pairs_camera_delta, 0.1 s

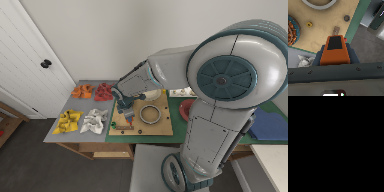R -88 116 602, 0 64 77, 40 71 -58, 42. Base. Camera 717, 0 -64 -77

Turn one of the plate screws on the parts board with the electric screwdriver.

position x=+0 y=+1 z=+1 rotation rx=-0.1 ry=+0.1 rz=-0.1 grip=-10 | base forward=+0 left=+0 turn_left=+0.0
